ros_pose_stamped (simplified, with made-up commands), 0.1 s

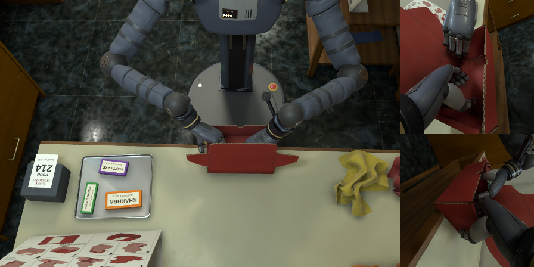R 552 -68 36, 62 4 -78, -4 100 2, 32, tips 15 23 124, 21 71 126, 4 69 125, -12 70 122, -28 72 109. L 521 68 17, -1 -1 -100, -53 85 0, 47, tips 15 -17 124, 20 -82 125, 4 -77 125, -13 -80 122, -28 -82 109. Base. Camera 1015 6 1218, -42 -9 -90, -7 100 -7
right_pose: {position: {x: 0.5515, y: -0.0685, z: 0.0359}, orientation: {x: -0.014, y: 0.944, z: 0.016, w: 0.328}}
right_gripper: {position: 0.0317}
right_thumb: {thumb_x: 0.0146, thumb_y: 0.0234, thumb_z: 0.1242}
right_index: {index_x: 0.0210, index_y: 0.0710, index_z: 0.1260}
right_middle: {middle_x: 0.0042, middle_y: 0.0693, middle_z: 0.1253}
right_ring: {ring_x: -0.0125, ring_y: 0.0700, ring_z: 0.1218}
right_little: {little_x: -0.0281, little_y: 0.0717, little_z: 0.1093}
left_pose: {position: {x: 0.5211, y: 0.0678, z: 0.0170}, orientation: {x: 0.277, y: -0.961, z: 0.001, w: 0.006}}
left_gripper: {position: 0.0475}
left_thumb: {thumb_x: 0.0150, thumb_y: -0.0172, thumb_z: 0.1240}
left_index: {index_x: 0.0204, index_y: -0.0823, index_z: 0.1251}
left_middle: {middle_x: 0.0039, middle_y: -0.0771, middle_z: 0.1247}
left_ring: {ring_x: -0.0127, ring_y: -0.0797, ring_z: 0.1216}
left_little: {little_x: -0.0276, little_y: -0.0816, little_z: 0.1094}
base: {forward: 0.0000, left: 0.0000, turn_left: 0.000}

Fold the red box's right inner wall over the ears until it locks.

right_pose: {position: {x: 0.5535, y: -0.0684, z: 0.0278}, orientation: {x: -0.017, y: 0.945, z: 0.007, w: 0.327}}
right_gripper: {position: 0.0294}
right_thumb: {thumb_x: 0.0156, thumb_y: 0.0244, thumb_z: 0.1242}
right_index: {index_x: 0.0211, index_y: 0.0678, index_z: 0.1249}
right_middle: {middle_x: 0.0041, middle_y: 0.0692, middle_z: 0.1253}
right_ring: {ring_x: -0.0125, ring_y: 0.0703, ring_z: 0.1218}
right_little: {little_x: -0.0280, little_y: 0.0716, little_z: 0.1093}
left_pose: {position: {x: 0.5194, y: 0.0707, z: 0.0006}, orientation: {x: 0.275, y: -0.961, z: -0.008, w: 0.012}}
left_gripper: {position: 0.0500}
left_thumb: {thumb_x: 0.0151, thumb_y: -0.0155, thumb_z: 0.1240}
left_index: {index_x: 0.0206, index_y: -0.0807, index_z: 0.1258}
left_middle: {middle_x: 0.0041, middle_y: -0.0785, middle_z: 0.1253}
left_ring: {ring_x: -0.0127, ring_y: -0.0794, ring_z: 0.1211}
left_little: {little_x: -0.0280, little_y: -0.0815, little_z: 0.1093}
